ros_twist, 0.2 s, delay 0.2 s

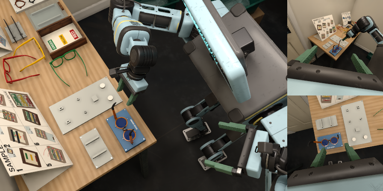R 482 -124 212, 42 5 -91, 13 -99 0, 60. L 337 213 398, 59 -68 -42, -77 -63 -6, 110. Base. Camera 592 323 1122, -17 -41 -90, -90 43 -2

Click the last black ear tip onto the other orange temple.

right_twist: {linear: {x: -0.013, y: 0.002, z: 0.004}, angular: {x: 0.02, y: 0.00, z: -0.02}}
right_gripper: {position: 0.060}
left_twist: {linear: {x: 0.000, y: 0.000, z: 0.000}, angular: {x: 0.00, y: 0.00, z: 0.00}}
left_gripper: {position: 0.110}
cmd_vel: {linear: {x: 0.000, y: 0.000}, angular: {z: 0.00}}
